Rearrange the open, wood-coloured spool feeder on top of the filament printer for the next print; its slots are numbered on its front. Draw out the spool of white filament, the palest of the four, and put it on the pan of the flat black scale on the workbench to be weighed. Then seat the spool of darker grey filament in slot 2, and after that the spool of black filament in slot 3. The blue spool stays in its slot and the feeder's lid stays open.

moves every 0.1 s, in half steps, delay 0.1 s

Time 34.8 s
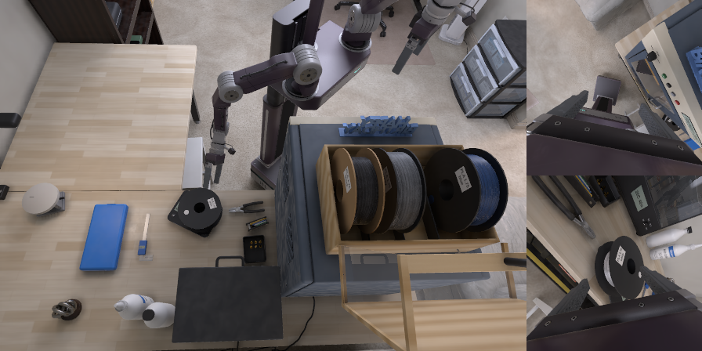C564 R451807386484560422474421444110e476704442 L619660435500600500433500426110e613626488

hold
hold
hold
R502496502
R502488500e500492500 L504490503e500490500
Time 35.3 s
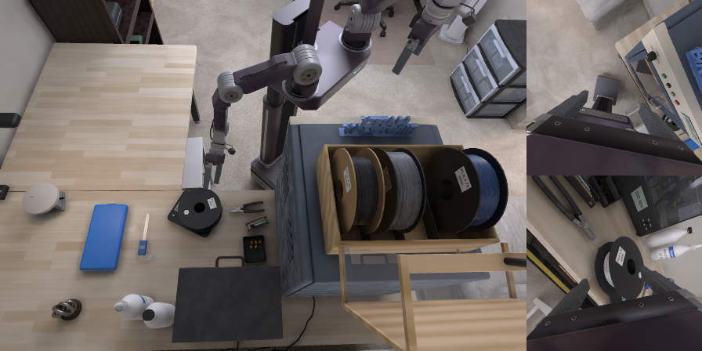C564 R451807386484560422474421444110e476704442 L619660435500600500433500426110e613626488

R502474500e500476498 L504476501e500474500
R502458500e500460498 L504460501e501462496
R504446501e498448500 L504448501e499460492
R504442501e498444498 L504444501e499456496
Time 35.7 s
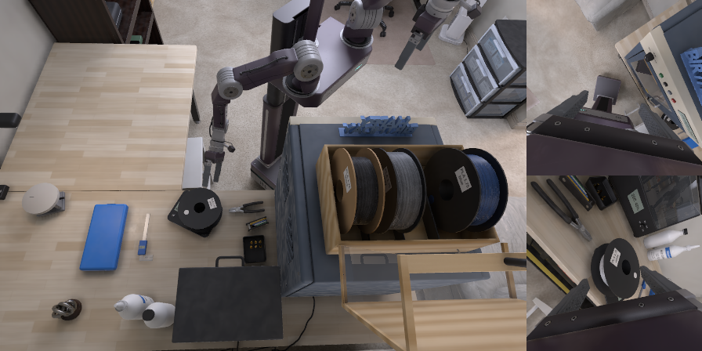C564 R451801386484560422474421444110e476699442 L619654435500600500433500426110e613621488

R502446500e498448498 L504448501e498454500
R502450500e500454500 L504452501e500454500
R502456500e502458500 L504456501e498456498
R502466500e504470501 L502468500e499454504
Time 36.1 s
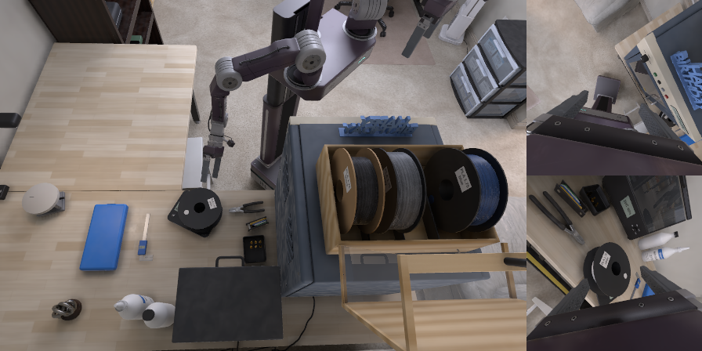C564 R451790386484560422475421444110e476688442 L619643435500600500433500426110e613611487

L504484501e499472504
R504494501 L504496501
hold
hold
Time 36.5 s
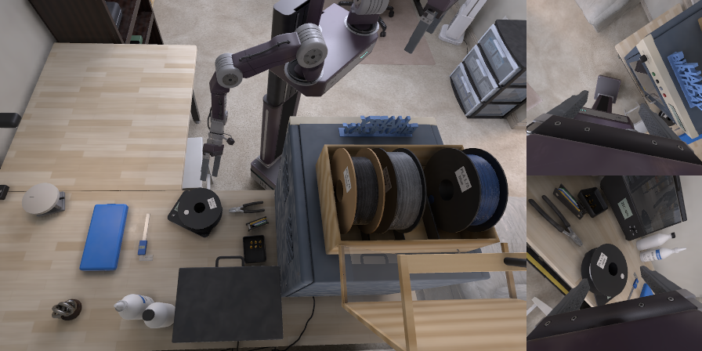C564 R452787386485560422474421444110e477684442 L619640435500600500433500426110e613605488

hold
R483482491504502503461
R463466480505504507500
R446450467509506509500
R439438460508508511500
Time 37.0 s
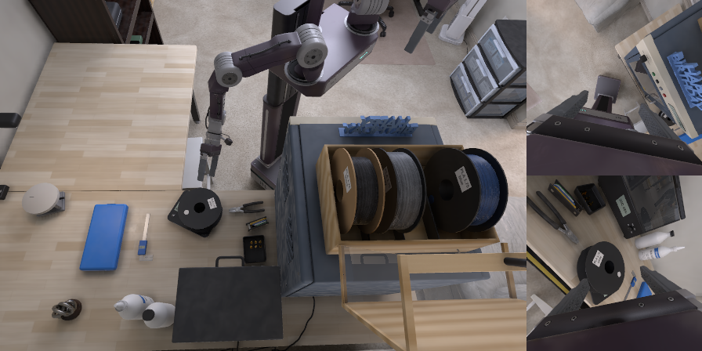C564 R448784384482562423475422443098e476681440 L619640435500600500433500426110e613605488

R435422451508510511500
R435412447508510511500
R442404442506510513500
R449398441504512513500
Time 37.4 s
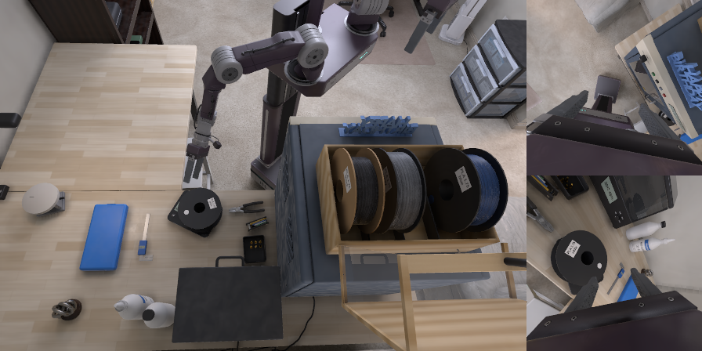C564 R434770374473565429478424439071e477667432 L619640435500600500433500426110e613605488

R454394442502514512500
R458390445502514514500
R459388449499516516500
R458384455497520518500
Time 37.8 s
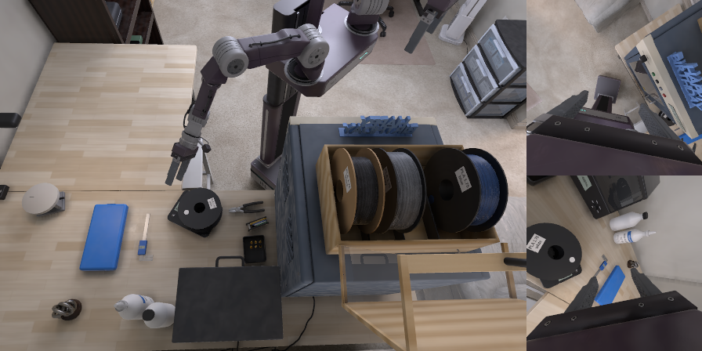C564 R424748362461563433479423439071e482652424 L619640435500600500433500426110e613605488

R463382462497522518500
R473378463498522516500
R490378462496520512500
R506380460495518507500
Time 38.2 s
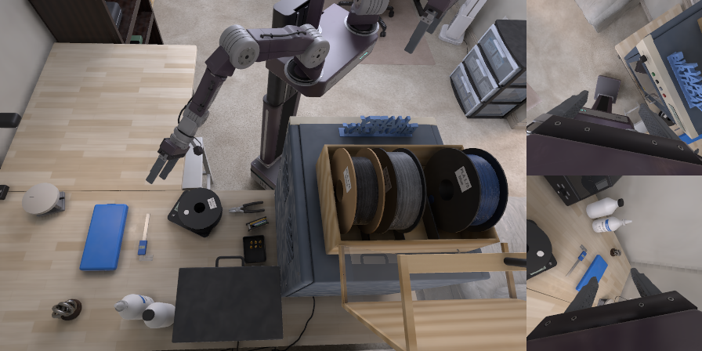C564 R416724353445557439480420444071e490638419 L619640434500600500433500426110e613605488

R527386456492512501500
R544392450491508494500
R559400449487504492500
R569404446485500490500
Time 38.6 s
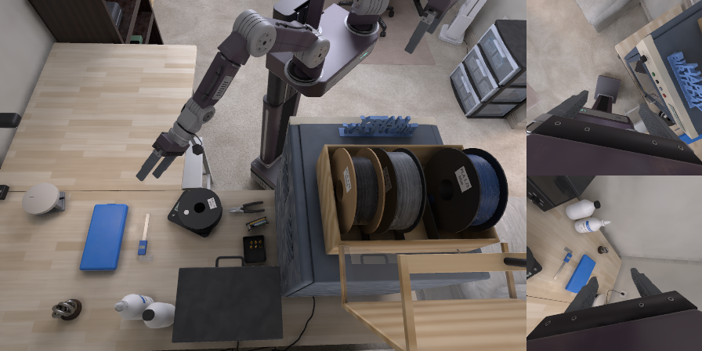C564 R420701344438553442475417450071e501625417 L619640434500600500433500426110e613605488

R577408449486496486500
R578412454486496486500
R566430466490498488500
R554450476491498491500
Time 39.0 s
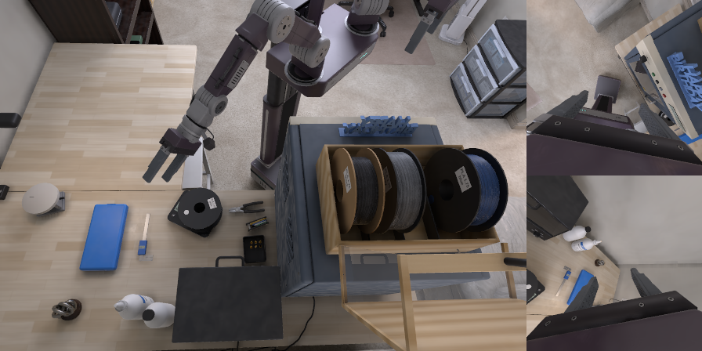C564 R435682333444553436468415458071e511615419 L620640434500600500433500426110e613605488

R546462481493498493500
R543464483495498493500
R556452478493496491500
R579436476488496486500
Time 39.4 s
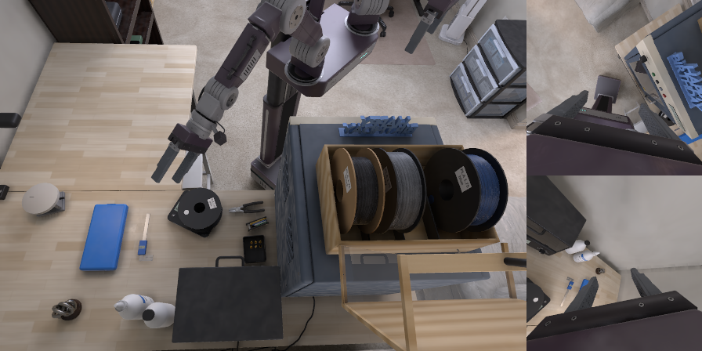C564 R444672329447553433464415462071e517611421 L619640434500600500433500426110e613605488

R599424477486494484500
R608420481487494482500
R612422485489494480500
R611424491489496480500
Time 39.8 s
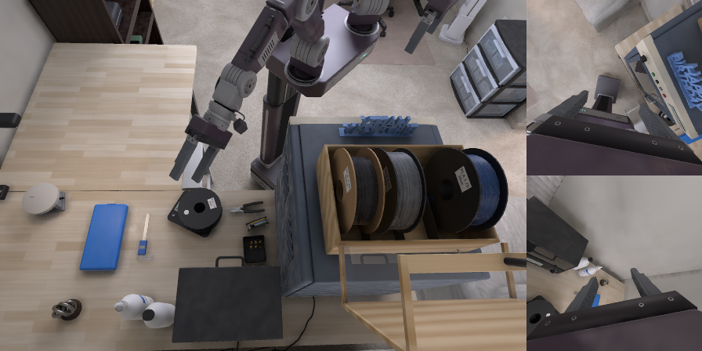C564 R462658324455552427456416468071e526604426 L620640434500600500433500426110e613605488

R610426497489498478500
R611428505489500478500
R611428513490500476500
R612430522490502476500
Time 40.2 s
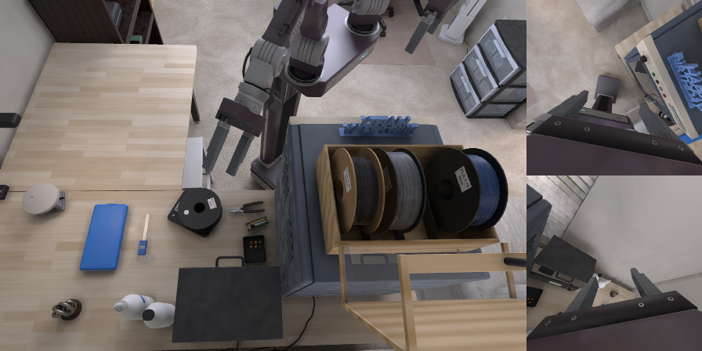C564 R485643323464552423444421474071e535599434 L620640434500600500433500426110e613605488

R613434528490502474500
R612440532490502472500
R614446536491500470500
R617454539493498468500
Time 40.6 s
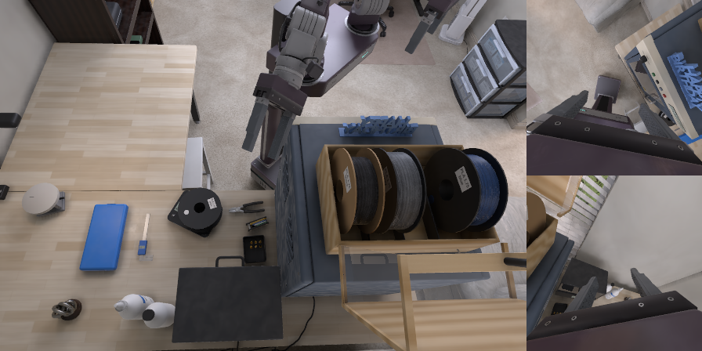C564 R508630328471552419430431481071e542595446 L620640434500600500433500426110e613605488

R621460539493498465500
R623468540496498463500
R626478536496500461500
R627488530496504459500
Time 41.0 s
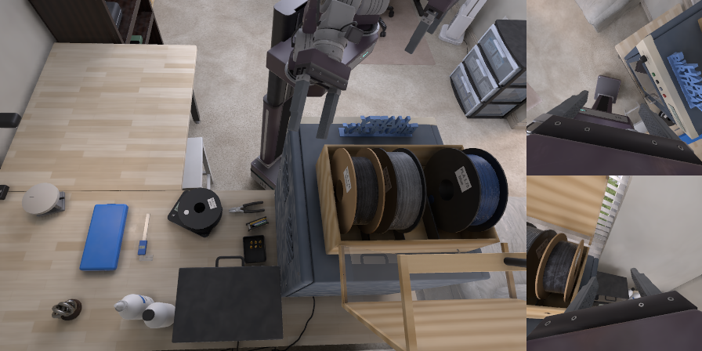C564 R532621336484552416416449484071e545595456 L620640434500600500433500426110e613606488

R626498520497506457500
R626504510497508457500
R621508505496508459500
R613506504496508461500
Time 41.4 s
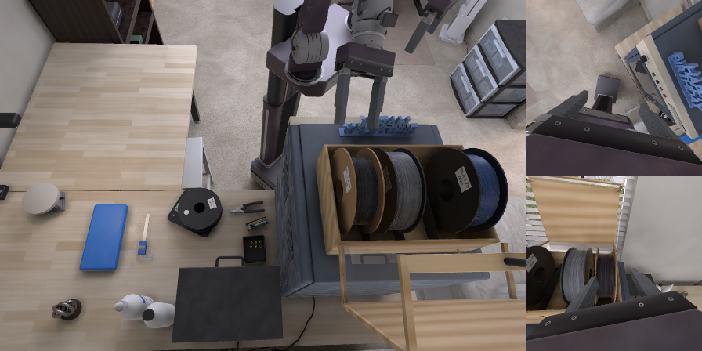C564 R557620340494553415404475490071e544595458 L620640435500600500433500426110e613606488

R594504505495506467500
R572500507496502475500
R545500507496500485500
R521500505
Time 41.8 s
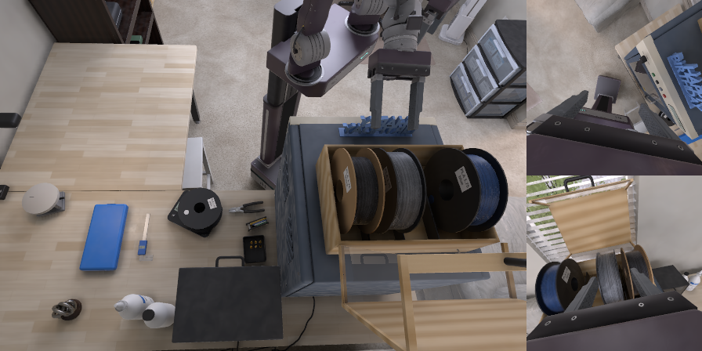C564 R577621341502551414400497496071e545595455 L620640434500600500433500426110e613605488

hold
R499498504
hold
hold
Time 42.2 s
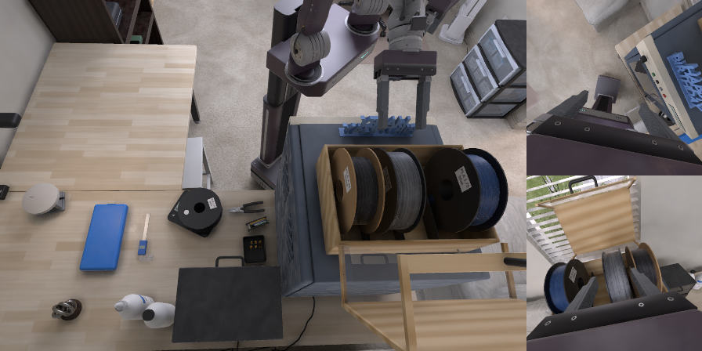C564 R579621341503550413400500496071e546595455 L620640434500600500433500426110e613605488

hold
R502506490
R502516474
R502524460
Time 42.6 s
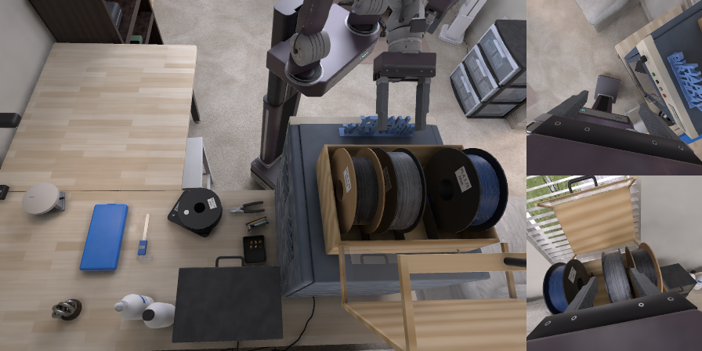C564 R579622340503550413400500496071e546595455 L620640435500600500433500426110e613605488

R503528454
R504530448
R504530448
R502530448
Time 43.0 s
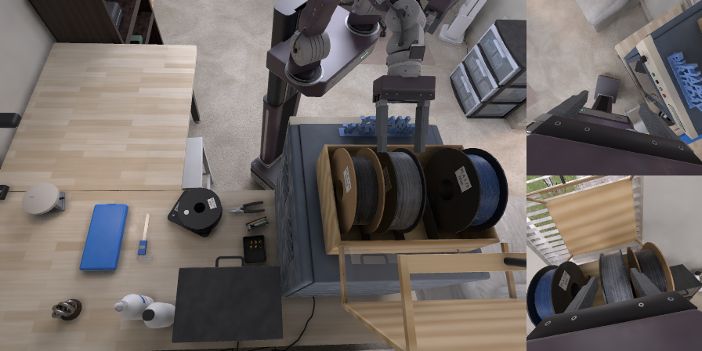C564 R580629329503550414400500496071e550595447 L620640434500600500433500426110e613605488

R502528450
R503526454
R502524460
R501518466
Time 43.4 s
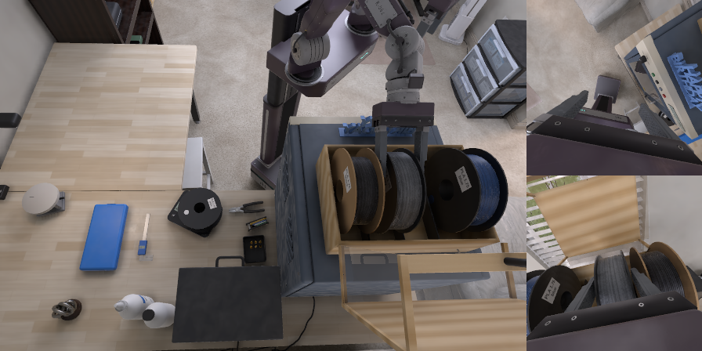C564 R581635318503550414400500496071e553598437 L620640434500600500433500426110e613605488

R502512474
R502506488
hold
hold
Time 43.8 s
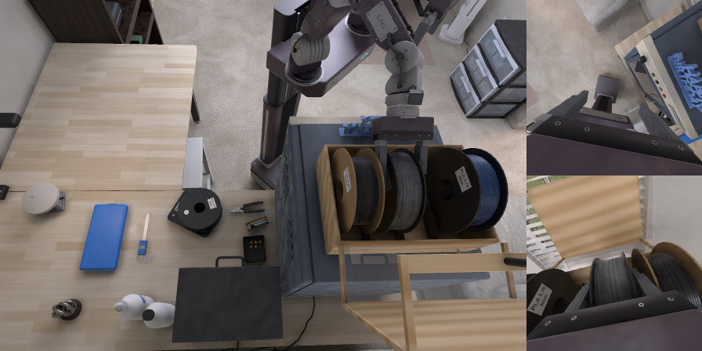C564 R581638313503550414400500496071e555600431 L620640434500600500433500426110e613605488

hold
hold
hold
hold
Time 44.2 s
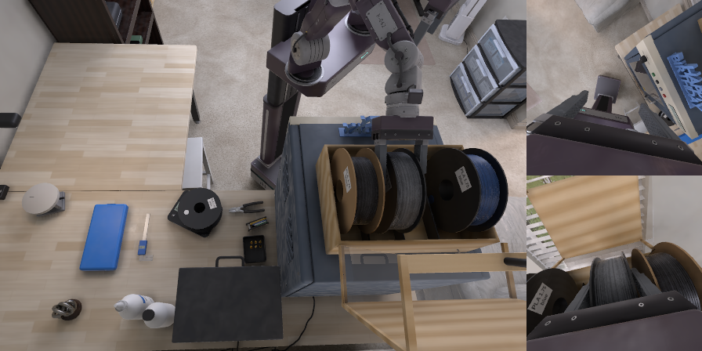C564 R581638313503550413400500496071e555600431 L620640434500600500433500426110e613605488

R499498504
R499498506
hold
hold
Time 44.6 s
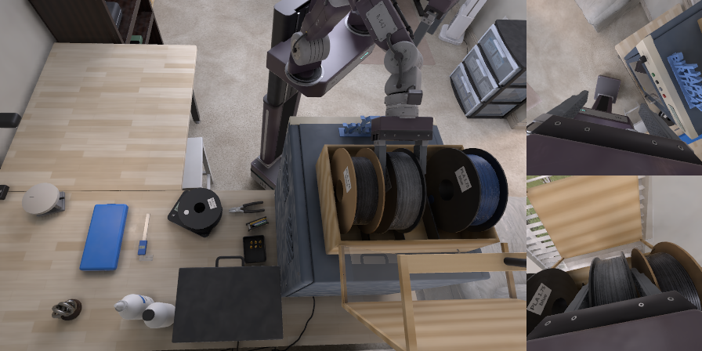C564 R580638313503550413400500496071e555600431 L620640434500600500433500426110e613605488

hold
hold
R499498504500498500460
R499496504500498500460
R499496504500500500460
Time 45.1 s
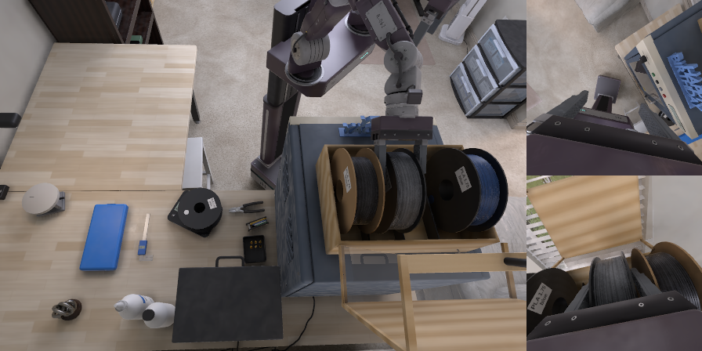C564 R581638313504550413400500495071e555600431 L620640434500600500433500426110e613605488

R501496504500502500460
R499498504500500500490
R499498506500500500490
R499498506500500498490
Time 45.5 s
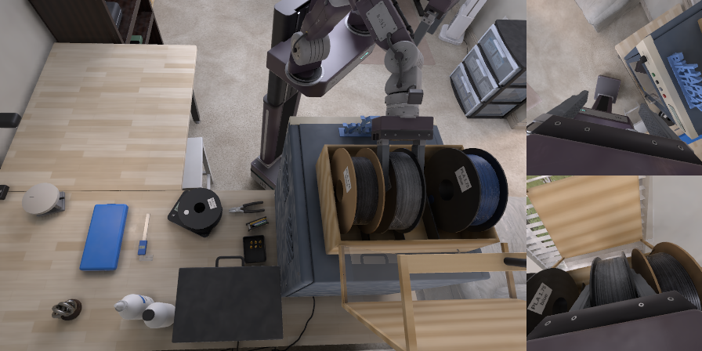C564 R581638313504550413400499495060e555600431 L620640434500600500433500426110e613605488

hold
hold
hold
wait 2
R499478506
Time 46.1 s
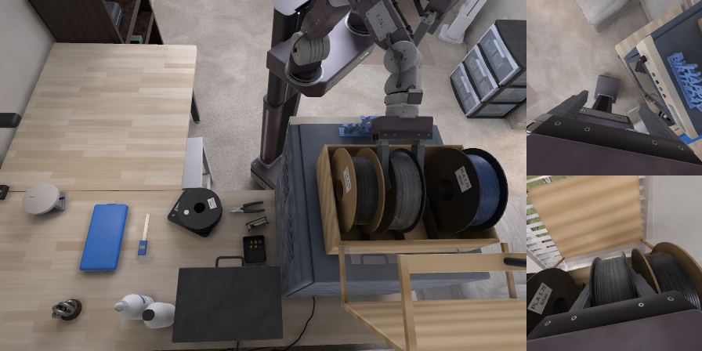C564 R581638313504550413400500495060e555600431 L620640434500600500433500426110e613605488

R499456504
R499426504
R505410507
R524408512
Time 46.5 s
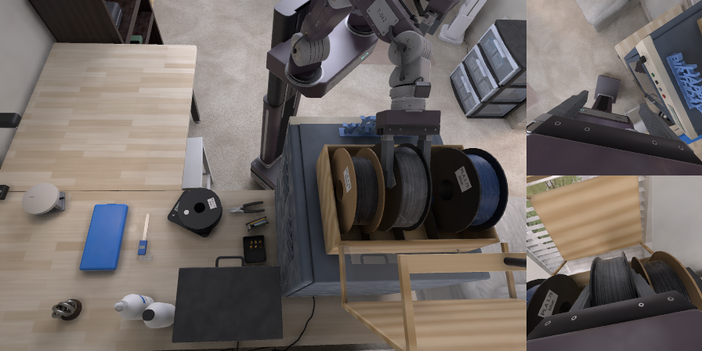C564 R580630312504552415400500496060e555600431 L620640433500600500433500426110e613605488

R549424512
R575452510
R588482508
R580512507
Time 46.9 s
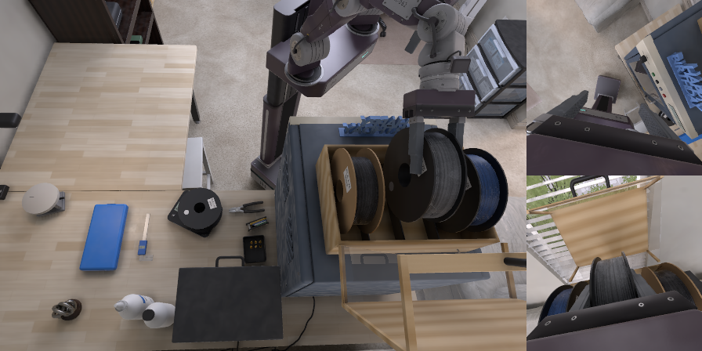C564 R591619314503551414400500496060e560602427 L620640434500600500433500426110e613605488

R560534507
R529550511
R506556513
R494548513
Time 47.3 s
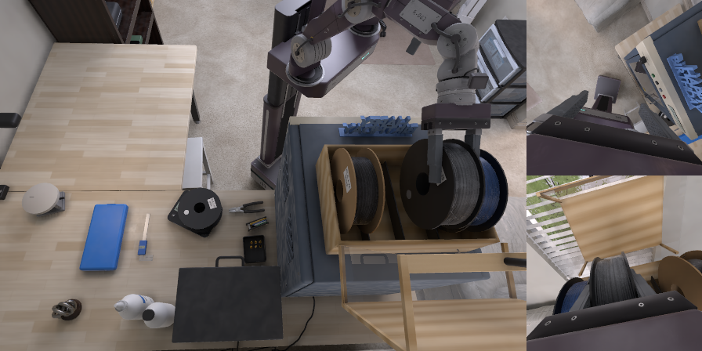C564 R603629313504550413400500496060e565605426 L620640434500600500433500426110e613605488

R494536511
R498526510
R503520509
R503510509
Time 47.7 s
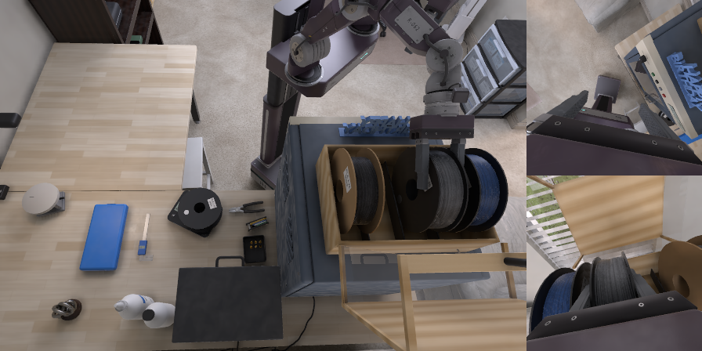C564 R602637314504550414400500495060e564604427 L619640434500600500433500426110e613605488

hold
hold
L497498506
hold
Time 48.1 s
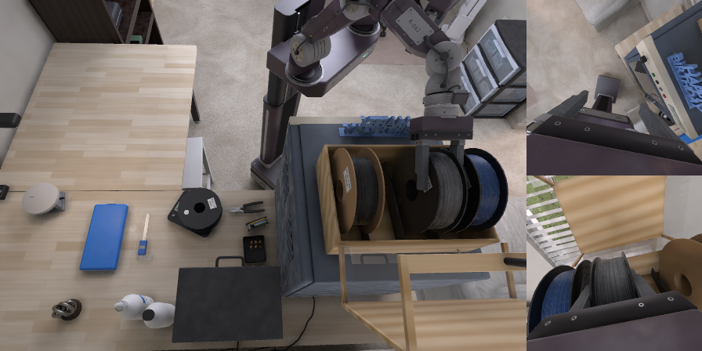C564 R602638314504550413400500495060e564604427 L620640434500600500433500426110e613605488

hold
R499502506500500500511
hold
hold
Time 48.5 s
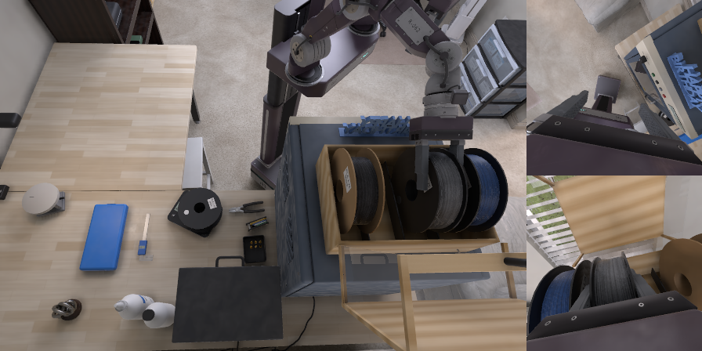C564 R602638314504549413400500495061e564604427 L620640434500600500433500426110e613605488

hold
hold
hold
hold
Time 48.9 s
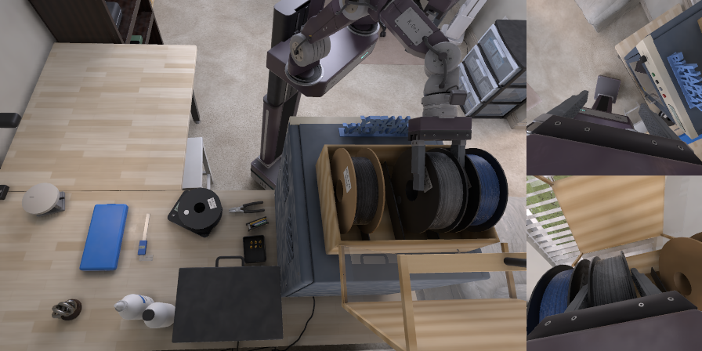C564 R602639314504550413400500495071e564604427 L620640434500600500433500426110e613606488

hold
R499496506
hold
hold
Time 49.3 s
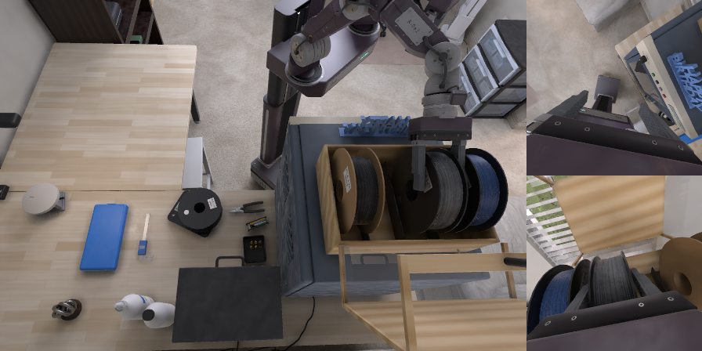C564 R602639314504550413400500495071e564604427 L620640434500600500433500426110e613605488

hold
R497496504
hold
hold
hold
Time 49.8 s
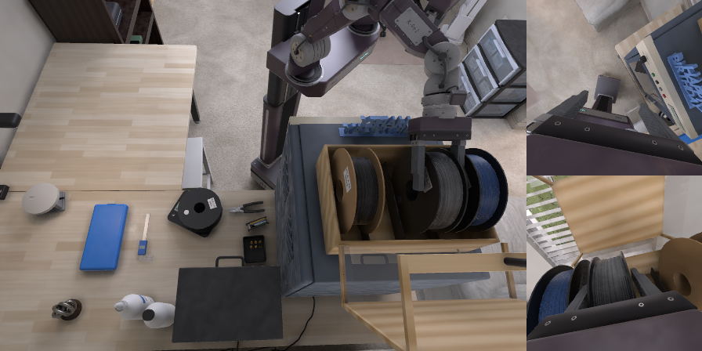C564 R602638314504550413400500495071e564604427 L620640434500600500433500426110e613606488

R499488522
R498476538
R497464556
R497456570
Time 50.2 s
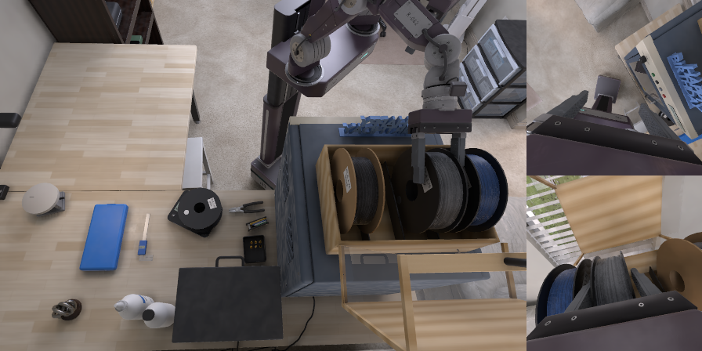C564 R601636318504550413400500495071e563602430 L620640434500600500433500426110e613606488

R497448585
R492446592
R474448587502502500500
R450456573504502501500
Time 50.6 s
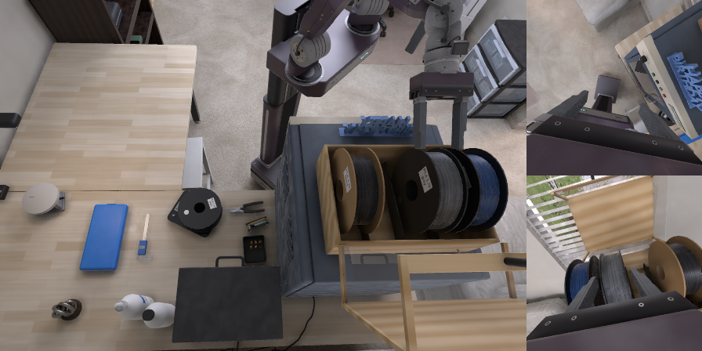C564 R600625335505549413400500495071e557597442 L620640434500600500433500426110e613606488

R419472540506500501500
R396488508506500501500
R384496490506500501500
R384498488506502501500
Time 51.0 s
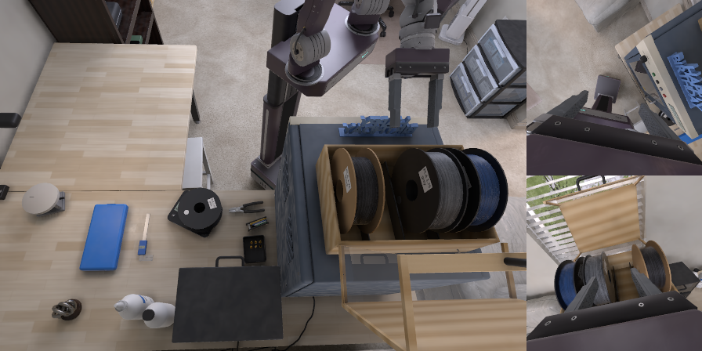C564 R583621342505552415400500495071e547595452 L620640435500600500433500426110e613606488

R396498492506502501500
R412498494506502501500
R434496496
R454496499
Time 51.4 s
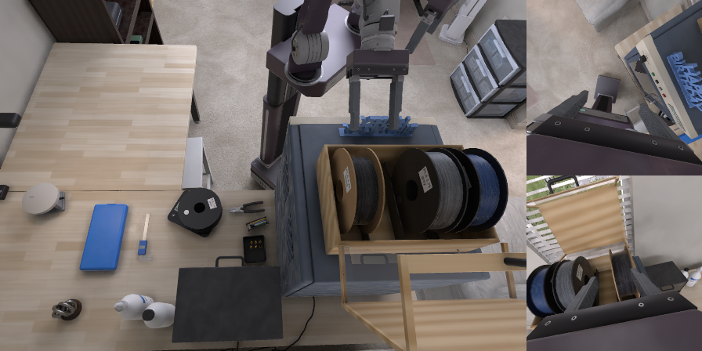C564 R562621339505555417400501495071e545595457 L619640434500600500433500426110e613606488

R476498500
hold
hold
hold
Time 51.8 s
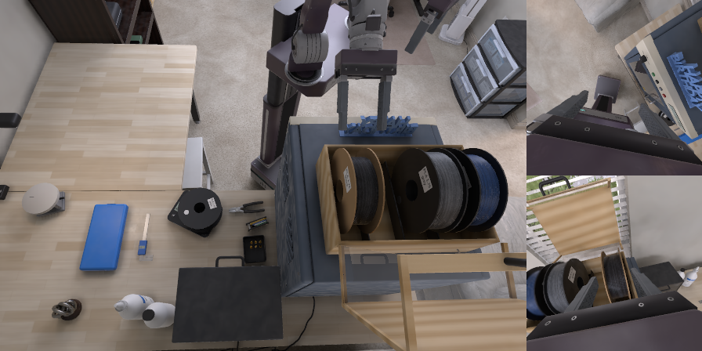C564 R557621338504555417400500495071e545595457 L620640434500600500433500426110e613606488

hold
hold
R503498505502500500500
hold
hold
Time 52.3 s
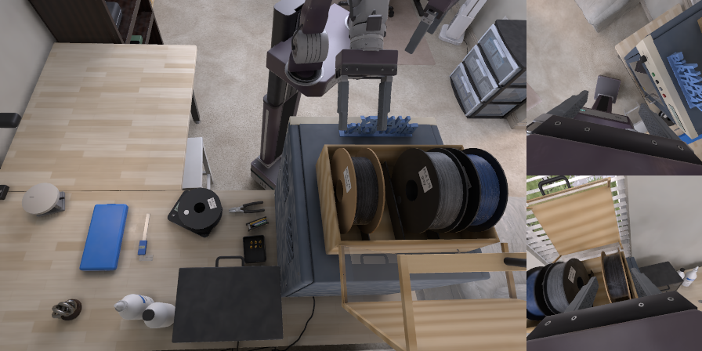C564 R558621339504556417400500495071e545595457 L620640434500600500433500426110e613606488

R502498502
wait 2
R503508492
R503518478
R504526464
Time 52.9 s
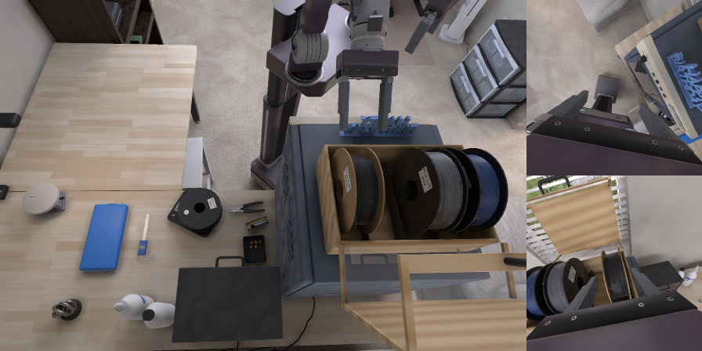C564 R558621338504556417400500495071e545595456 L620640434500600500433500426110e613606488

R503530456
R504534452
R504534450
R504532450
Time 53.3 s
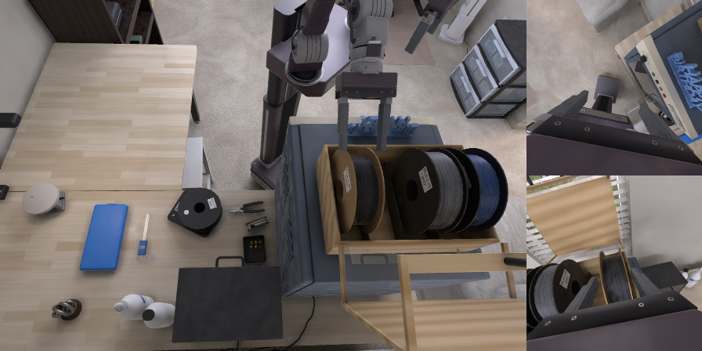C564 R559628329504557418400500495071e546595448 L620640434500600500433500426110e613606488

R503530454
R503530458
R502526462
R501520470
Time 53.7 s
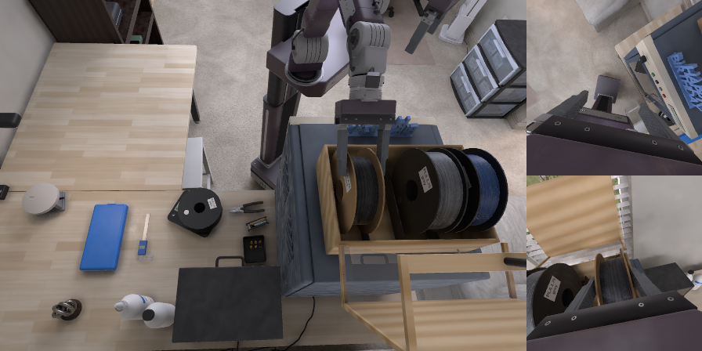C564 R559635318504557418400500495071e548597437 L620640434500600500433500426110e613605488

R501514478
R502508490
hold
hold
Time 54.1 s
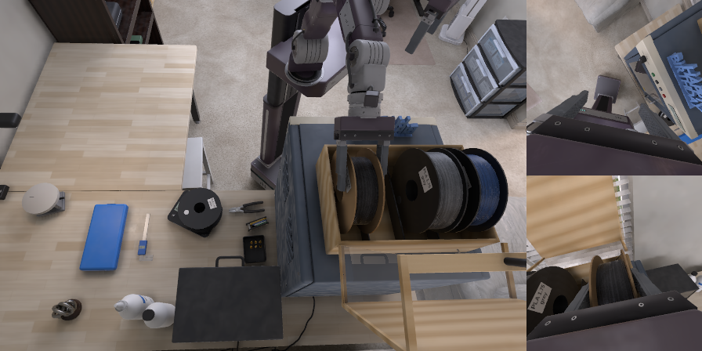C564 R559639312504556418400500495071e548599432 L620640434500600500433500426110e613605488

hold
hold
hold
R500498502500500500460
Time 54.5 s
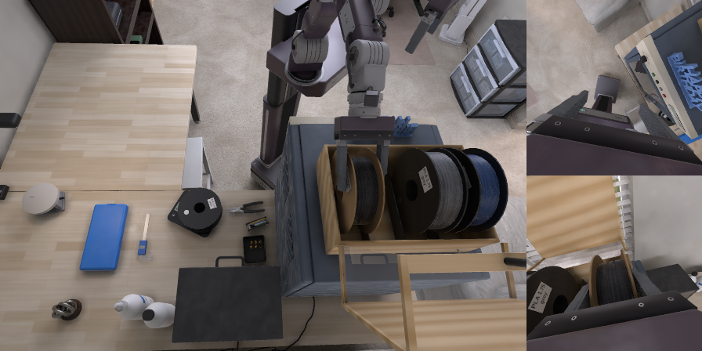C564 R559639312504556417400500495071e548599432 L620640434500600500433500426110e613605488

R500498502500500500460
R499498504498500500460
R499498504498500500490
R499498504500500500490
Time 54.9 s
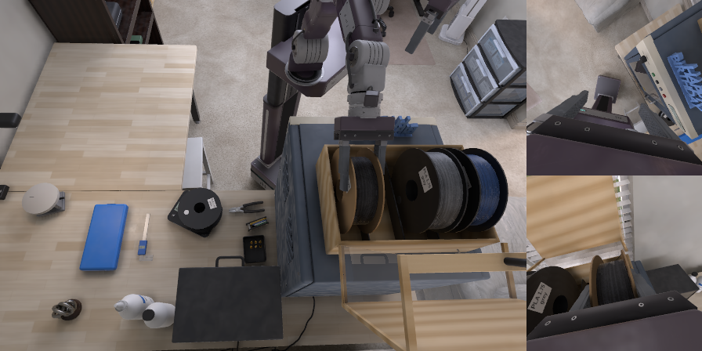C564 R559639312504556417400500495060e548599432 L620640434500600500433500426110e613606488

R500498502500500500490
hold
hold
hold
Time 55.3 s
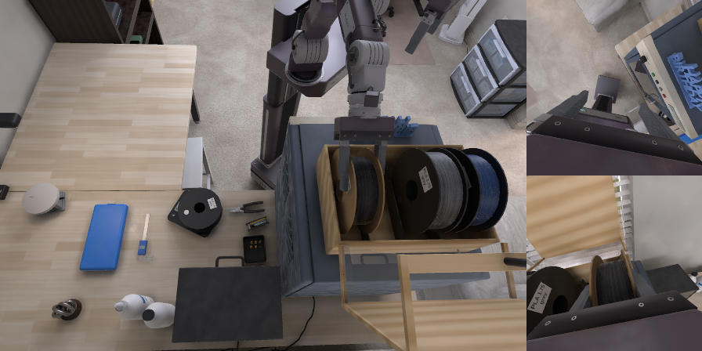C564 R559639312504556417400500495060e548599432 L620640434500600500433500426110e613606488

hold
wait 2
R499478504
R499456504
R501428504
